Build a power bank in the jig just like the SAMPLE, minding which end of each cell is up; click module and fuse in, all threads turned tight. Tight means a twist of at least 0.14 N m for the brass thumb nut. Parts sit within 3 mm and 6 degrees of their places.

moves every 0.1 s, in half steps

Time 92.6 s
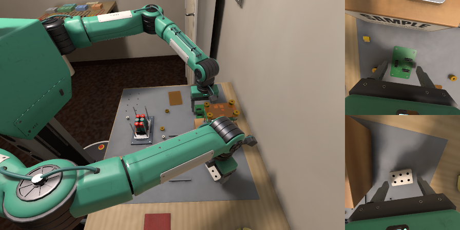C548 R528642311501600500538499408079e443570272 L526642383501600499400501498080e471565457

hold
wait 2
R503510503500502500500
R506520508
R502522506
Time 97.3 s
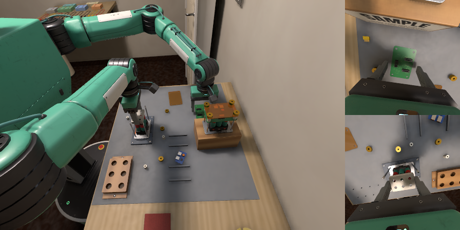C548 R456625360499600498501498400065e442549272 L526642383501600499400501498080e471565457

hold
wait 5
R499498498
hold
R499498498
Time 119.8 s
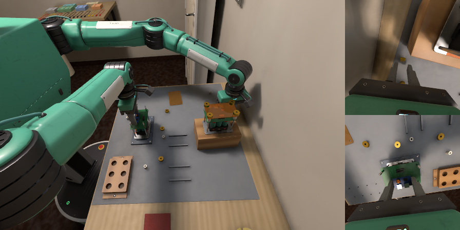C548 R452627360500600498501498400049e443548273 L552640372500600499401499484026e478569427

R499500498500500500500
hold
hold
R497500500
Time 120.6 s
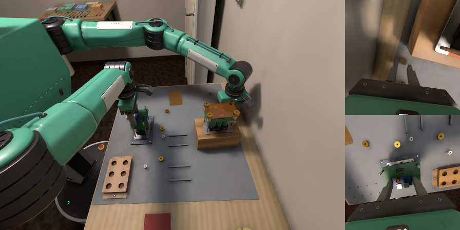C548 R452627360499600498501498400059e443548273 L552641372499600499401499487026e478570427

L497520500500508500500
R499496498 L497520500
R497480500 L497516500
R498464501 L497510500
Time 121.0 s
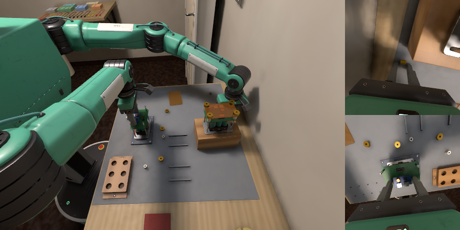C548 R452624360499600498501498400058e442547272 L552646372499600499401499489026e477572426

R497460500
R499466498
R497480500
hold
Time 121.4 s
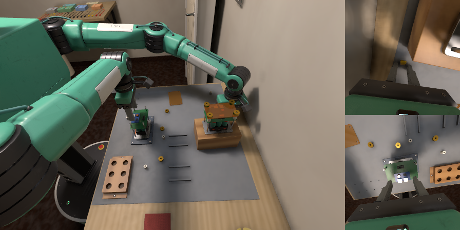C548 R452619360499600498501498400058e442544272 L552646372499600499401499489026e477573426

hold
L497500500500500500474
hold
hold
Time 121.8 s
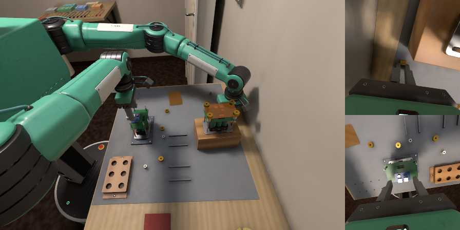C548 R452619360499600498501498400058e442544272 L552646372500600499401500489012e477573426

hold
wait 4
R497482497499510506471 L495478497497500500500
R501464494500524513500 L492454496494500499500
R510448490504536520500 L488424494487498497500
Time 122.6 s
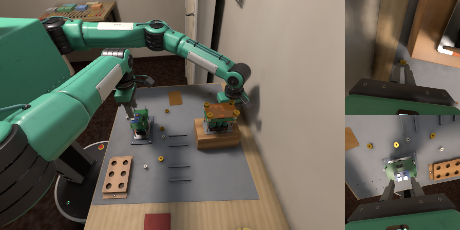C548 R453615360494600498493498400035e441543271 L552641372500600497401500489012e477571429

R519440482507546528500 L478406489480496498500e494458553
R530440473510550528500e494504479 L467400485475494497500e491458562
R539448468513550528500 L455402480475494497500e488468564
R548458467514550527500 L443410477475494497500e485478567
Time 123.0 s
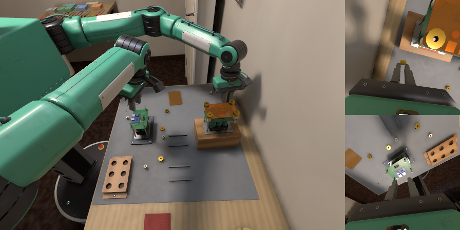C548 R459603356475596511458499409029e438543263 L545621369503598481401500485012e475562444

R551464464516550526500 L433418475475496497500e480482568
R555470466519550523500 L423428472476496496500e478484565
R558478466522552521500 L415436471476496496500e477488560
R562480465524552519500 L411444469475496497500
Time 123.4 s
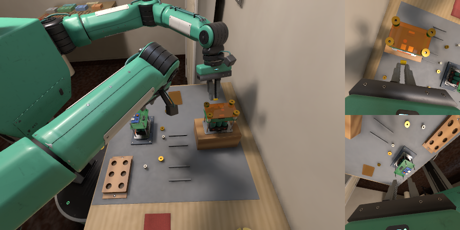C548 R472596348467588535426499432029e435548254 L529605364508593464402501482012e470558460

R563484467525550518500 L407452468475494497500
R563492470526548513500 L402464469476494496500
R559500475526544510500 L399472468475496495500
R542506489519534508500 L398484467475496495500e478508539
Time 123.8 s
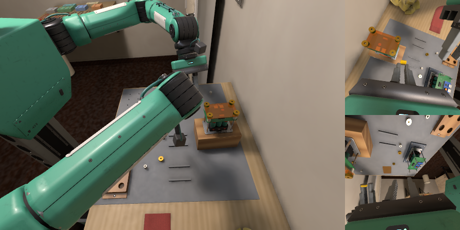C548 R486594342476575562407500463029e431556245 L509597358513584448403501477012e464558472

R523510502511522504500 L399498468476496496500e479512535
R507506505506510501500 L409518471476496496500e483524529
L424536477478496495500e486532521
L452538485485498497500
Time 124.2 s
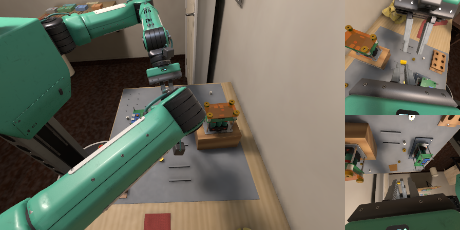C548 R489596343481571568404500473029e430559243 L490601352518574435404500474012e460562479

R499500498 L478530492490500498500
L493516495
hold
hold
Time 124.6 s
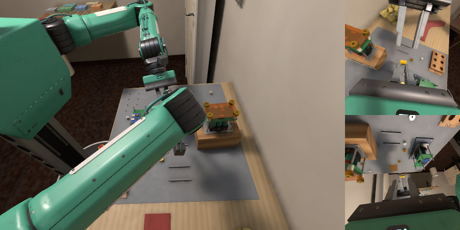C548 R490596342481571568404500473029e430559243 L487605351519570432404500473012e459565480

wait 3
L497498500
hold
hold
R495506509495500504500
R492516522491500508500
